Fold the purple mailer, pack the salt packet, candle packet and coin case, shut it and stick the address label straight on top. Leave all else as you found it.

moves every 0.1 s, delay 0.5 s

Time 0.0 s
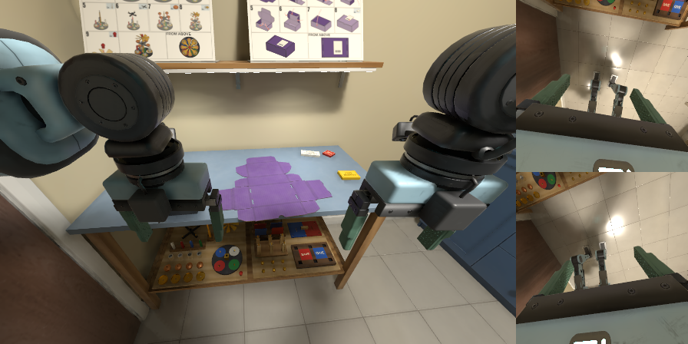C534 R548559289500600500600500501110e621517266 L469564295500600500600500501110e395518277

hold
B501499500
B505495502
B510490503
B515484505
B519479506
B523475507
B527472508
B530470509
B533467510
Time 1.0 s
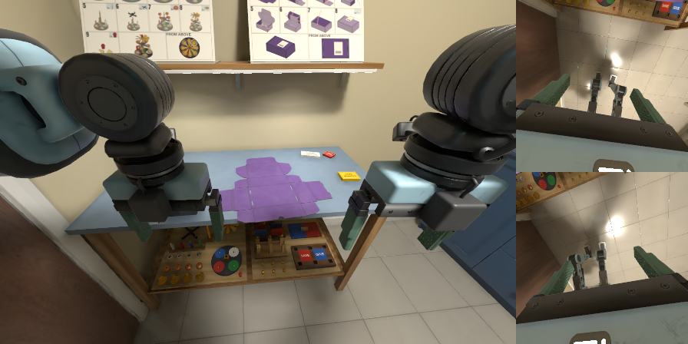C534 R548559289500600500600500501110e621517267 L469564295500600500600500501110e396518277

B534465511
B535464511
B535463511
B535464511
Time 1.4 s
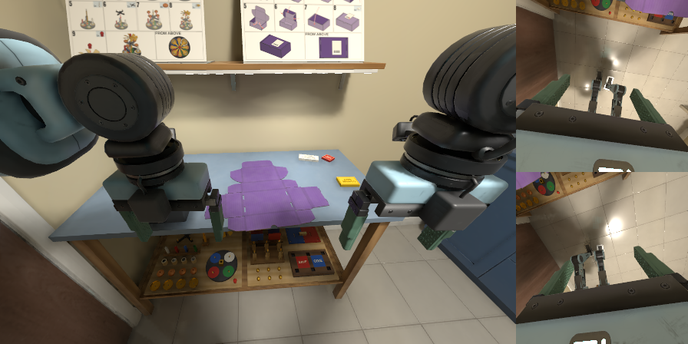C534 R548559289500600500600500501110e621517267 L469564295500600500600500501110e395518277

B534465511
B532467510
B529470509
B526473508
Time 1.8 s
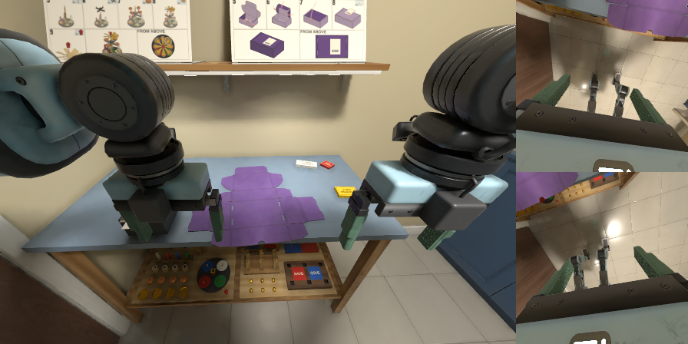C534 R548559289500600500600500501110e621517266 L469564295500600500600500501110e395518277

B523477507
B519481506
B514485504
B509490503
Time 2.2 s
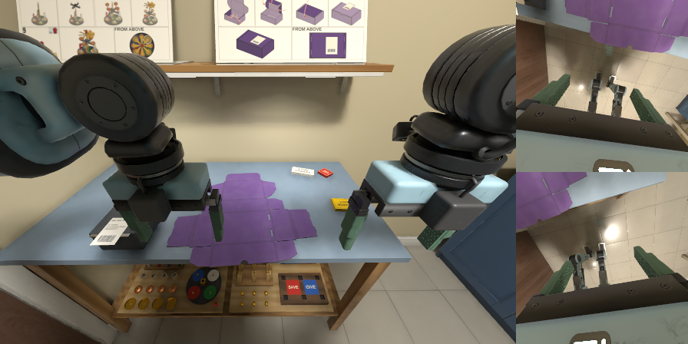C534 R548559288500600500600500501110e621517266 L469564295500600500600500501110e395517277

B504495501
hold
hold
hold
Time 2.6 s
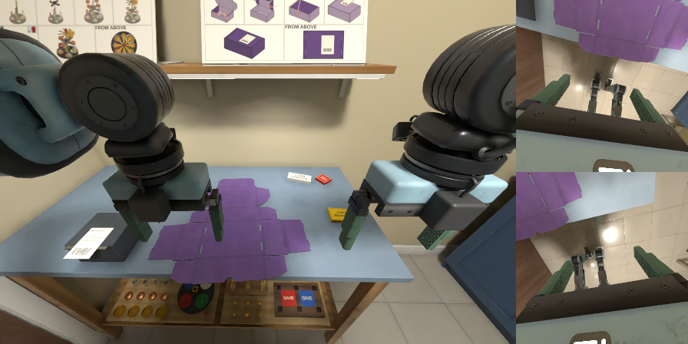C534 R548559288499600500600501501110e621517267 L469564295500600500600500501110e396517277

hold
R488503495495502506500 L500504500501504501497
R473506488490504513496 L500508500502509502494
R462505483484508521500 L501510501502511503500
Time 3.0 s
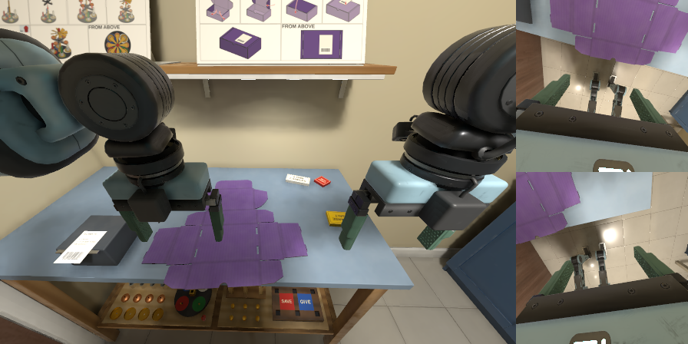C534 R548559289499600500600501501110e621517266 L469564295500600500600500501110e395518277

R457500481480512525496e504517504 L501510501502510503497
R458492483477516527500e506518501 L501510500502510502500
R460484488476519527500e508520499 L500510500503511502497
R465477497475521527500 L500510500503511502500
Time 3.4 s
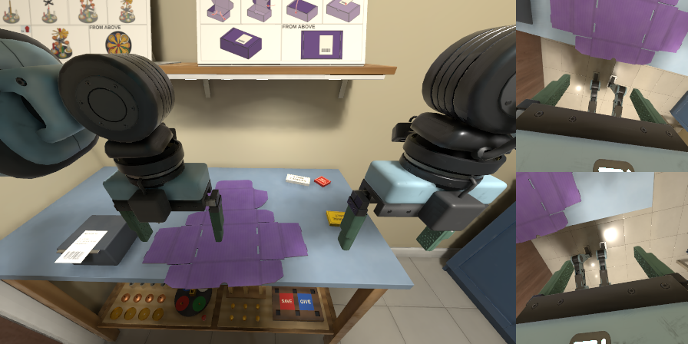C534 R544560287493600495600507499110e620519268 L469565295499600501600501497104e396518277

R470472505474522526495 L501510501502510502497
R474467514472523525500 L501510501502510503500
R479464521472524524497 L500510500502510503497
R484463525472523523500e507517495 L500509500502510502500
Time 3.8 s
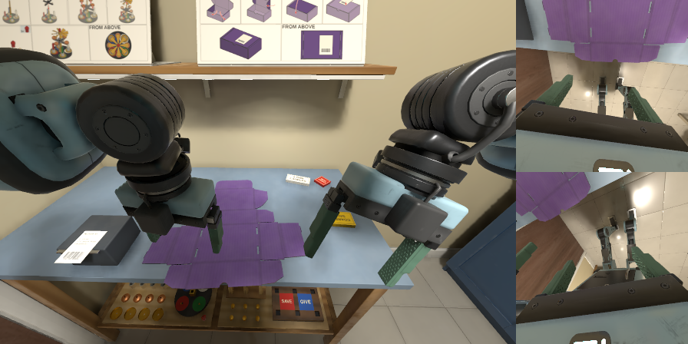C534 R526559279456585472589537473103e622527269 L469569295496600504598505481098e397520279

R487463525472521523497e507514494 L501509501503510502497
R490466525471519521500e504516497 L501510501503511502500
R493469526470517520500e502517499 L500510501502511502500
R496473529470517519500e502519499 L500510500502510503500
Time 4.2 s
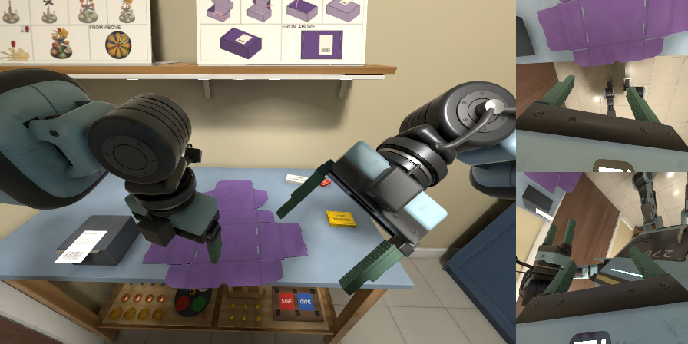C534 R515548281423554465561546436098e625534268 L469573295493599508594509468095e397521280

R499476532469516518495e501521500 L501509500502510503494
R504481536468516518500e500522500 L501509501502510502500
R508487540468516517500 L501509501503510502500
R511494543467516517500 L501510500503511502500
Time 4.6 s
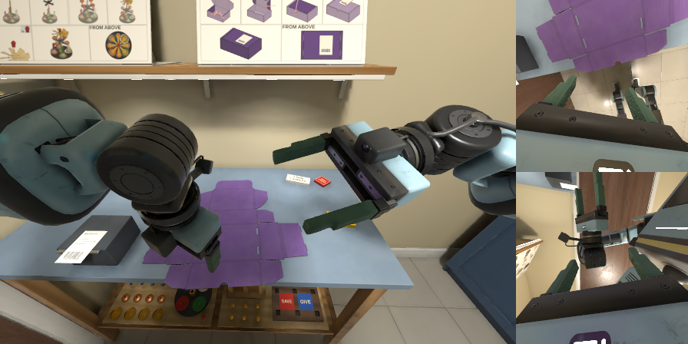C534 R509530294402508481520520404092e628543266 L470578296492599514586514452089e398524281

R514500543466515517500 L501510500502511503495
R514506543466514516500 L501510501502510503500
R511512541467514515500 L501510501502510502497
R508523540466515513500 L501510501502510502500
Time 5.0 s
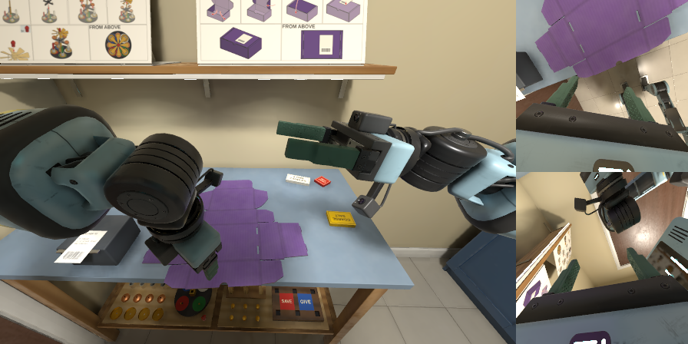C534 R509521308403479509496475403087e628552266 L470582296490598518578519440083e399525282

R506533540465517511500 L500509501503510502497e501500500
R503541539465518508500 L501509500503511502500
R500549537465519506500 L501509500502511503497
R498556535465521502500 L501509501502510503500
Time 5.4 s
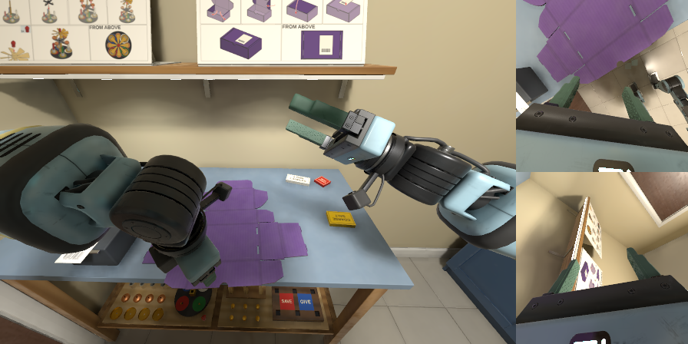C534 R514521325413471539489434426087e626561267 L470586296490597523568524430078e400527283

R498564532465522499500 L501510501502510502497
R498567527465523495500 L501510500502510502500
R498569522465524492500 L501510500503510502497
R498566515465524490500 L501509501503510502500
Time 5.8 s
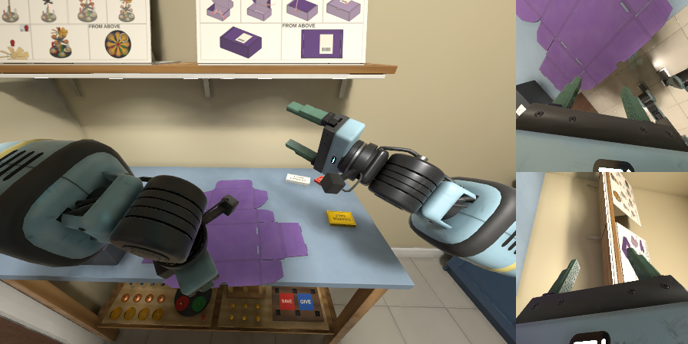C534 R516537344433491573490403479087e615574273 L471590296491595529553529420069e400528283

R497564507464524488500 L501510501502510502497
R492556497463522488500 L501509500502510502500
R485549489462519489500 L501509500502511503497
R475537481464513493500 L501509500502510502500
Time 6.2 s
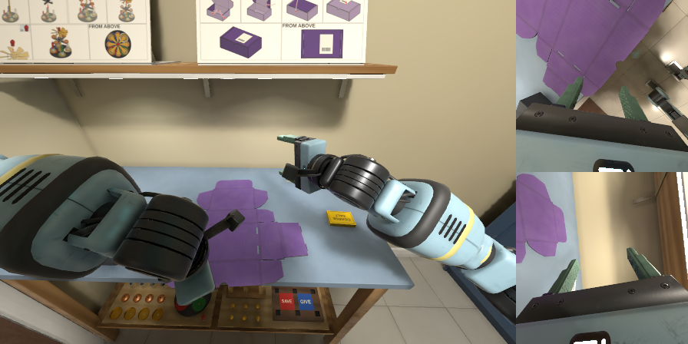C534 R515565357460535585489407534087e599577282 L471594296492594533539534414063e401530284

R468527477466508497500 L502508500502508502500
R465520474468502500500 L501507500502508502497
R465512473472495502500 L501508501502509502500
R472506478479492504500 L501508501502508502500
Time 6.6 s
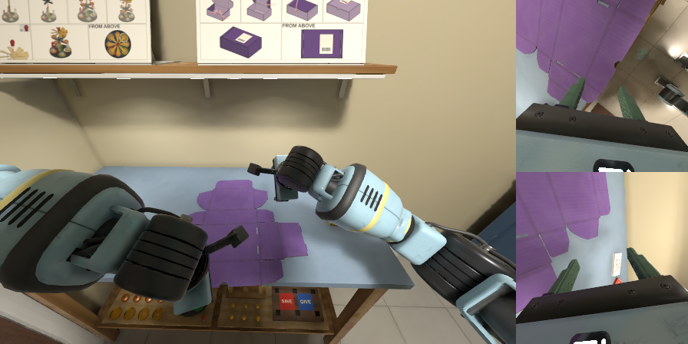C534 R513591359496580560495440580087e575573291 L472598297494593537524538411057e401532285

R486502488489495503500 L501504500501505501500
R498501497 L501501499
hold
R500500501
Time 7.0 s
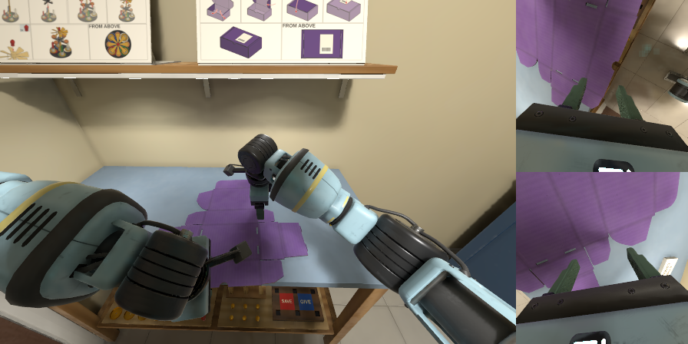C534 R499602349503599514500486599087e551568292 L472602297496591541511541409054e401534285

R501510503 L499504502e501499501
R502529507 L499512506
R502537507 L499518510
R501529504 L499521511
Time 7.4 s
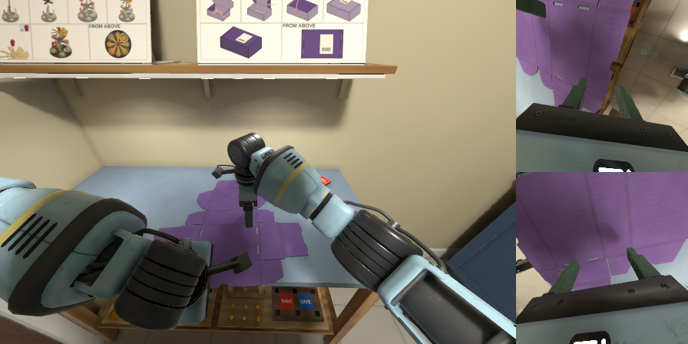C534 R493603344500600499494501600087e547566292 L472604297498591542504542409054e401535285

R500514501 L499521510
R500507500 L499521509
L499516510
L499507508
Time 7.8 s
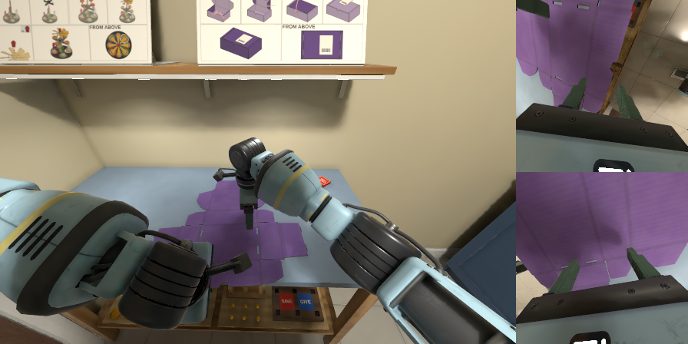C534 R494611346500600499494501600087e546570291 L472607299497591542505542409054e401537286

L500495506501500500500
L500483505502500500500e500486499
Re502501500 L500476506503500500491
L500474509503500500500
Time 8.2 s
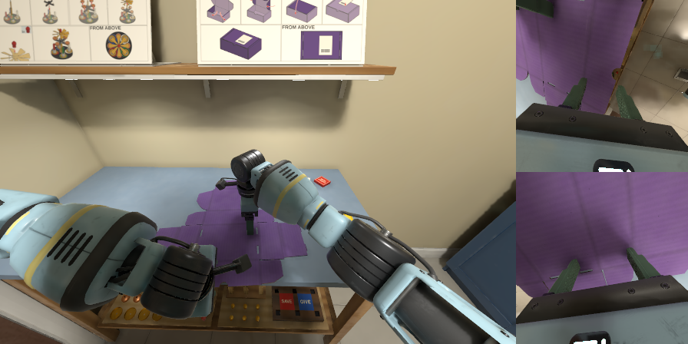C534 R494615347500600500494500600086e546571291 L472616303497591542505542409054e401543286

L500474513504500500487
R500508498 L500478517504499500500
L499481522505499500500
L499487525505500500500
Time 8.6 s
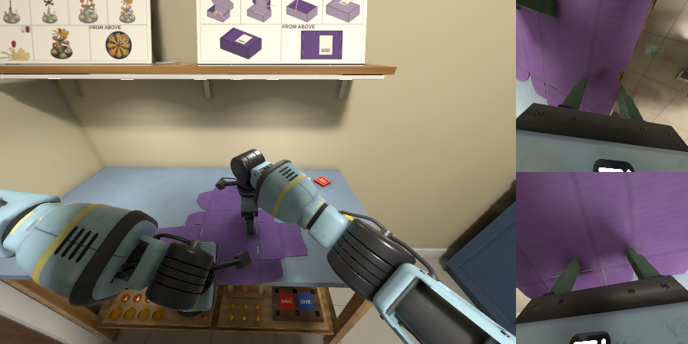C534 R494614347500600500494500600086e546570291 L472613305497590543505543410054e401540286

L499494527505500500500
L498501529505500500500
L499508528505500500500
L498515525505500500500
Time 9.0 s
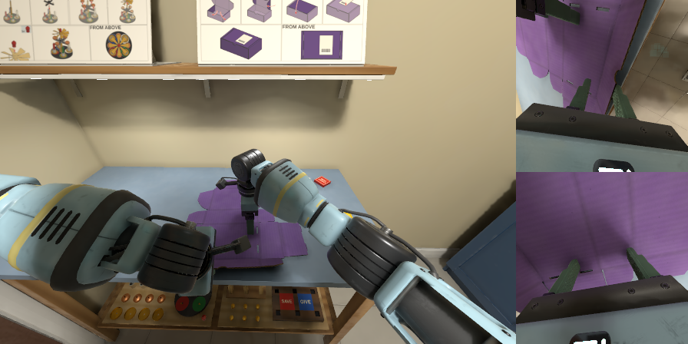C534 R494615347500600500494500600086e546570291 L471603310497588548505548412040e400533285

L499516519504500500500
L499515511503500500500
L499513506503500500500
L499514506
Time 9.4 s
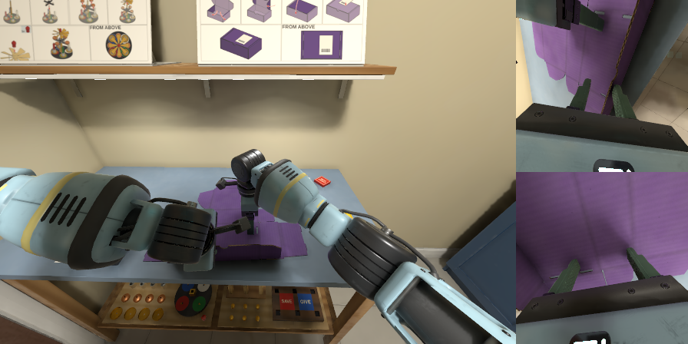C534 R494615347500600500495500600086e546570291 L471601319497585553504553415040e399534285

L499515506e503505502
L499514505500499500500
hold
hold
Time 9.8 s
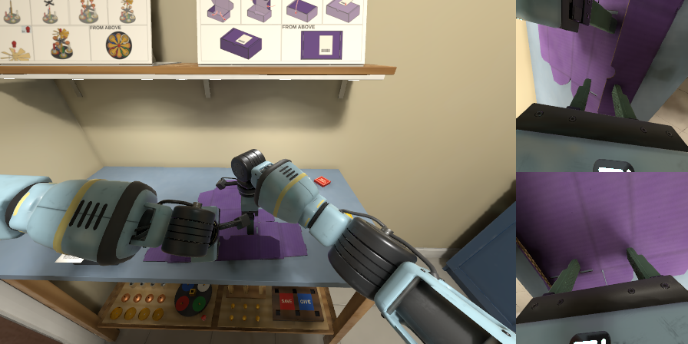C534 R494615347500600500495500600086e546570291 L471606327497582557504557418039e400538286

hold
hold
hold
hold
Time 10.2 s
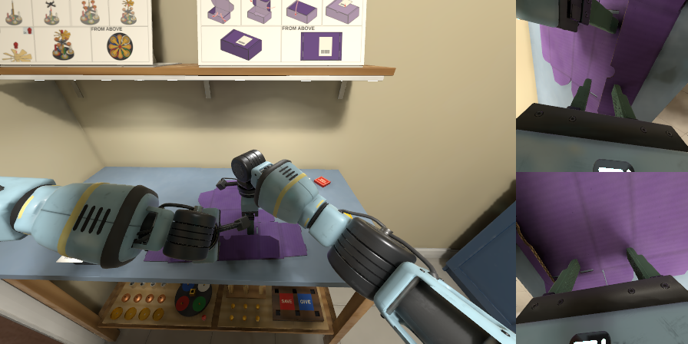C534 R494615348500600500494500600086e546570291 L471607328497581559504559419038e401538286

hold
hold
hold
hold
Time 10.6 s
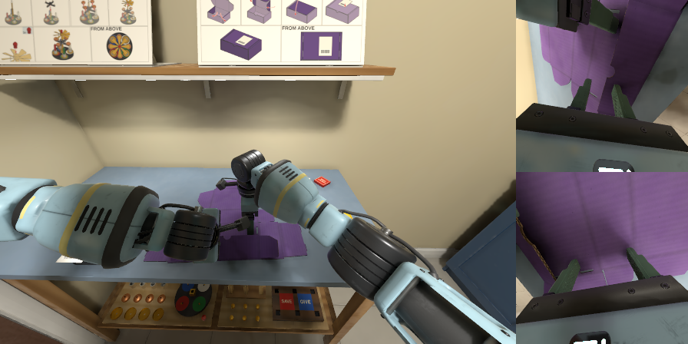C534 R494615347500600500494500600086e546570291 L471607328497581559504559419038e401538286

hold
hold
hold
hold
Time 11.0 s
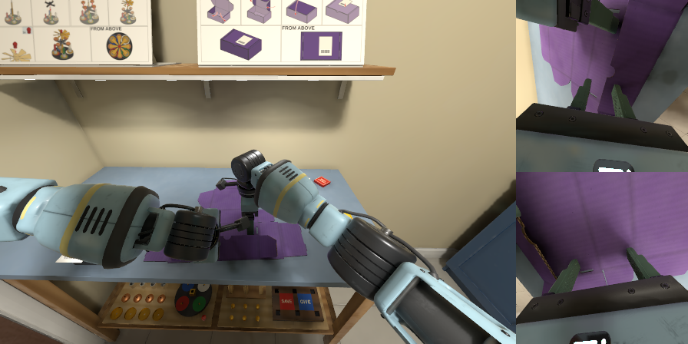C534 R494615347500600500494500600086e546570291 L470607328497581559504559419038e401538286

hold
hold
hold
hold
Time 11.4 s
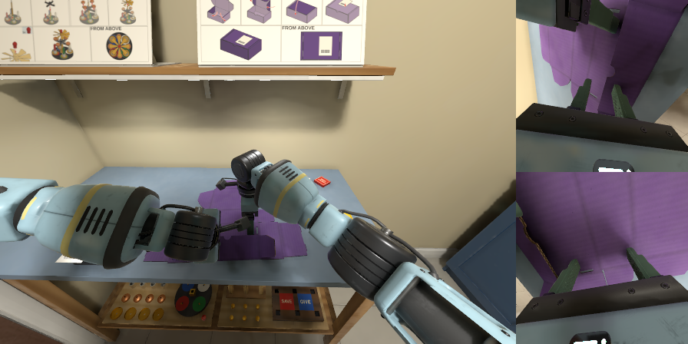C534 R494615347500600500494500600086e546570291 L470608328497581559504559419038e401539286

hold
hold
hold
hold
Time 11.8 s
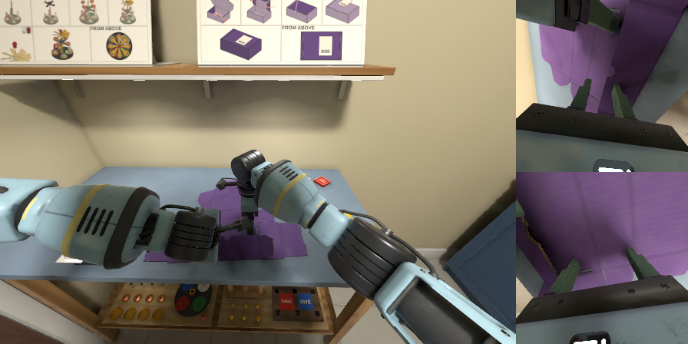C534 R494615347500600500494500600086e546570291 L470608328497581559504559419038e401539286

hold
hold
hold
hold
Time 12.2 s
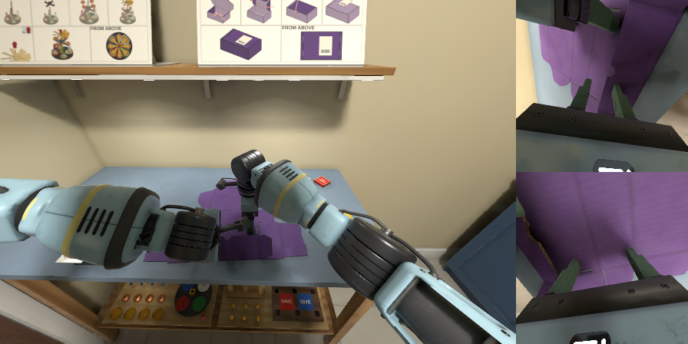C534 R494615347500600500494500600086e546570291 L470608328497581559504559419038e401539286

hold
hold
L500497496498500500500
R501505499 L500487490496500500500
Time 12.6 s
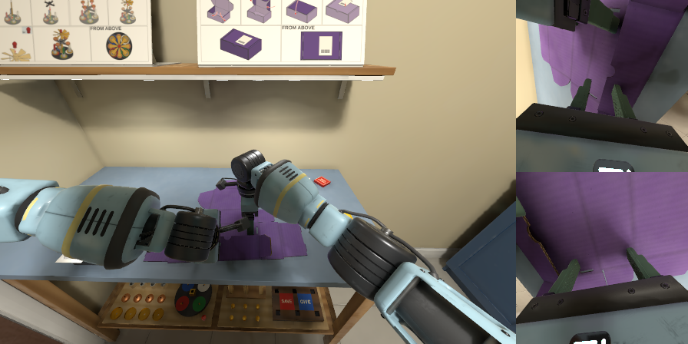C534 R494615347500600500494500600086e546570291 L470608328497581559504559419038e401539286

R505491499498501501500 L500484483495500500500
R511476498496503504500 L500486480494500500497
R516471498492508510500 L501498482488500499500
R521478497487512514500 L501509485482500499496e499499500
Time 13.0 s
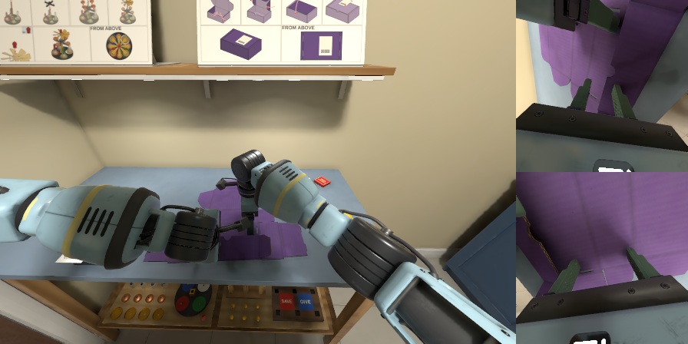C534 R494615347500600500494500600086e546570291 L470608328497581559504559419038e401538286

R525486497484513516500 L501515487479500499500e502502502
R527488496484513517503 L501515487478500499497
R528488496484514517500e534508498 L501514486478500499500
R528486497485514517500e536503498 L501511487480500499470
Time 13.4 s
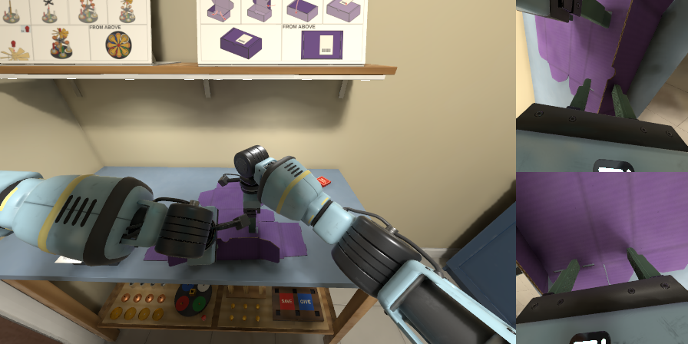C534 R497608346495600496498504600087e552569292 L471602321497586551504551414036e399535284

R528487497485513517500e536502497 L501508491487500499500
R528487498485513517500e533505495 L500503497
R527486498485514517500e527509494
R528486498484514517503e524512491 L501501497
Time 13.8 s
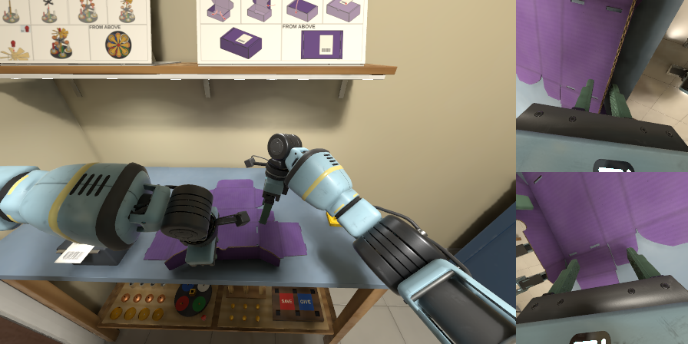C534 R506602345472594479512525596089e560571292 L471607315498597526505526404030e400536285

R528486499484513517500e522511491 L511502485
R529486500484513517500 L523502472499501500500
R528487500485513517500 L533502470499503500500
R528491500485514517500 L537502475499503500500
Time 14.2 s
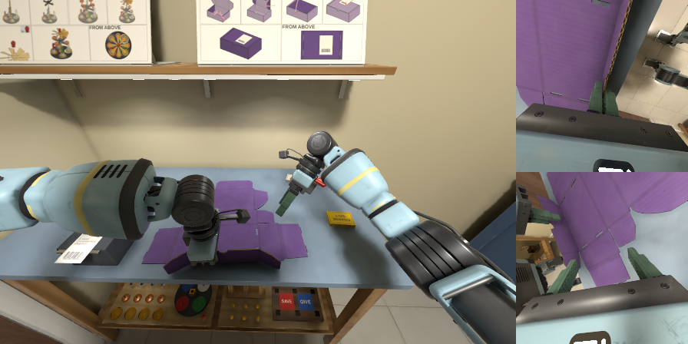C534 R520595344442574467521553582090e578574290 L471610312500600507505507400002e400538286

R527497501484514517500 L540502479499503500500e538501513
R526502502484513517503 L541502479499503500500e540498511
R523509502485513517500e510521482 L537505476502503500500
R521513502487513516500 L531509474506502500500
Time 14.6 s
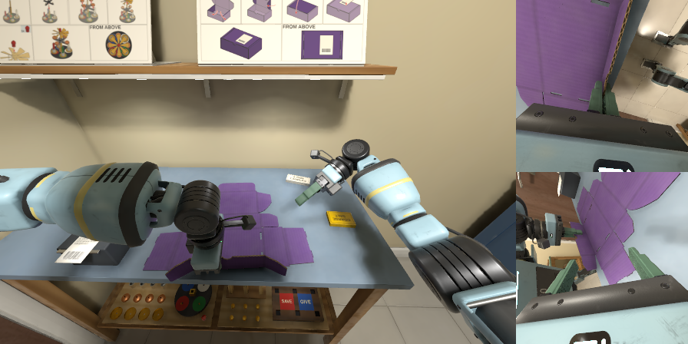C534 R532589343419548467519576562093e588579286 L478610304500600507504507400002e406538288

R513513500491508510500 L520516476510501500500
R504502501 L511518482513501500500
L503514490509501500500
hold
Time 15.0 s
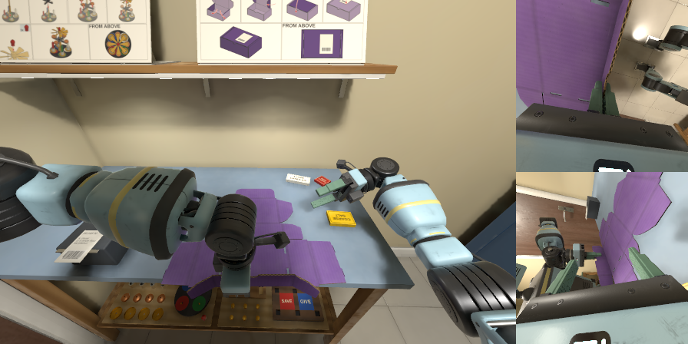C534 R544588344405519477508591540096e594588279 L495611295500600506500506400002e422539293

L500501500
hold
hold
hold
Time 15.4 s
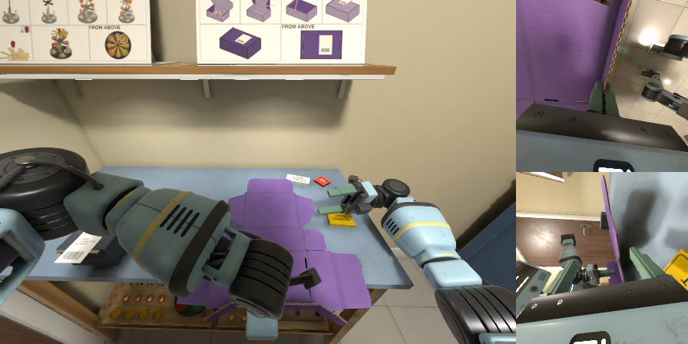C534 R549591344401505485500596529096e595592275 L502616287500598520499520402002e431540295

L500501500
R499500500 L499502500
hold
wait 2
R486501500499500500496
